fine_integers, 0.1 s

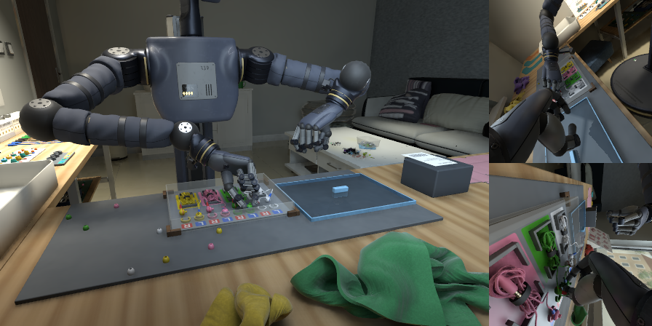R 519 38 30, 72 7 -69, -6 100 4, 2, tips 14 36 124, 16 60 125, 6 44 66, -10 42 59, -22 41 53. L 440 238 105, 0 0 -100, -2 100 0, 11, tips 17 -28 107, 17 -65 108, 7 -44 74, -10 -40 66, -21 -39 59. Base. Camera 1110 -147 324, -91 28 -30, 29 96 -2
51938,3814,2956,-493,23299,745,160,1387,3567,12397,1589,6006,12516,603,4450,6615,-1030,4161,5850,-2154,4064,5328,44034,23845,10485,278,-31384,17,1093,1737,-2839,10668,1749,-6499,10763,654,-4365,7372,-1000,-3984,6619,-2144,-3867,5943,0,0,0

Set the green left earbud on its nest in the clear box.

51980,3819,2804,-481,23302,749,646,1487,3067,12397,1488,6306,12516,603,4550,7115,-1030,4061,6450,-2154,3965,5628,44055,23850,10492,277,-31381,19,1073,1738,-2819,10678,1748,-6469,10751,651,-4380,7354,-1005,-3976,6621,-2095,-3873,5872,14,0,3
